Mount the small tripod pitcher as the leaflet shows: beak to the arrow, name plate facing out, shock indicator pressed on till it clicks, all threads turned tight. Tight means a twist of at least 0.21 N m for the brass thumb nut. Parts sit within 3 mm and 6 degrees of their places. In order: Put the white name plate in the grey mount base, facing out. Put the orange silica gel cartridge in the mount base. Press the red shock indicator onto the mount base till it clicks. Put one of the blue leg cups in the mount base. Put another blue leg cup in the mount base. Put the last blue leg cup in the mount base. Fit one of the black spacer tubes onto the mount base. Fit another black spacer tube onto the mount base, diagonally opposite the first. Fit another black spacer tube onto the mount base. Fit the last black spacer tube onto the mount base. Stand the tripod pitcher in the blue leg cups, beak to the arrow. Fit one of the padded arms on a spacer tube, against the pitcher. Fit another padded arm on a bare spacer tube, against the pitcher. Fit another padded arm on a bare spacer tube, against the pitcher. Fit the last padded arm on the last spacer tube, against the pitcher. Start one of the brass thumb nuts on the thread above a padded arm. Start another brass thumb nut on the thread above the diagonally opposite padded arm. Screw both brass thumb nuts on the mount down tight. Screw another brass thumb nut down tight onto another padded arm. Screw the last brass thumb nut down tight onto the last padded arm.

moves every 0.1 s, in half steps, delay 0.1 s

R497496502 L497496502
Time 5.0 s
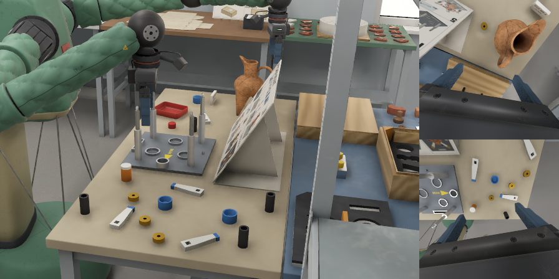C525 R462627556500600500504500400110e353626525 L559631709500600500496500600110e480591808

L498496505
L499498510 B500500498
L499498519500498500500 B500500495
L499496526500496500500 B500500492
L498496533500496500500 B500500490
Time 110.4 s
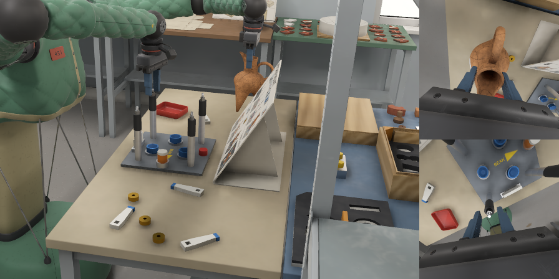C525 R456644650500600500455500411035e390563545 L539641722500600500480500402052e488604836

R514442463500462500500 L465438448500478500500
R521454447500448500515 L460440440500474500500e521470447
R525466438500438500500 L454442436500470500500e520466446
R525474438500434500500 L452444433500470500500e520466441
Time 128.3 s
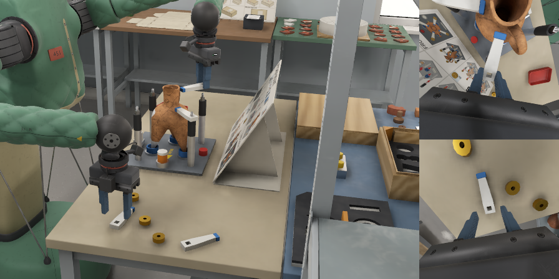C525 R446680524500600500594500467050e320609522 L496638642500600500443500582024e497567769

L497526504
L499524503
L499524503
L499522503
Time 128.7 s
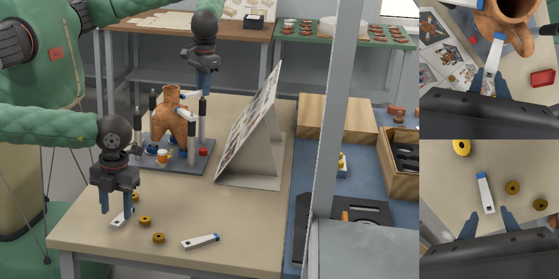C525 R446680524500600500594500467050e320609522 L496643642500600500443500582024e497570768

R498496501 L499516503
L499510503
hold
hold
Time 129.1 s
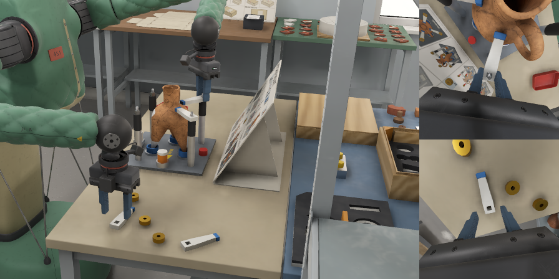C525 R446680524500600500594500467050e320609522 L496647642500600500443500582024e498572768

hold
R499506503 L497500504500500500512
R499514503
R499524503
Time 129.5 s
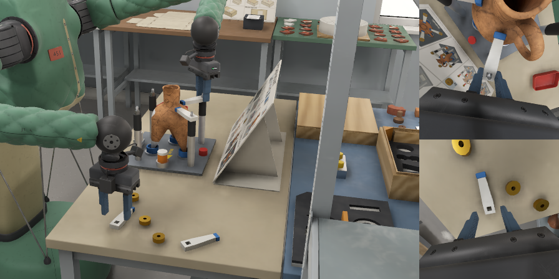C525 R446681524500600500594500467050e320609522 L496648643500600500443500582036e498572768

R499528503 L498496501
R497522504
R498512501
R498502501
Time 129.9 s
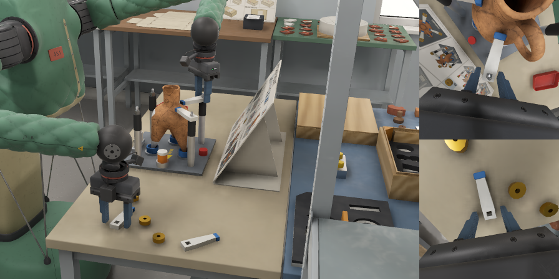C525 R446687524500600500594500467050e320610522 L496648642500600500443500582036e498572768

R499498503
R499496503500502500460
R499496503500502500460
R499496503500500500460
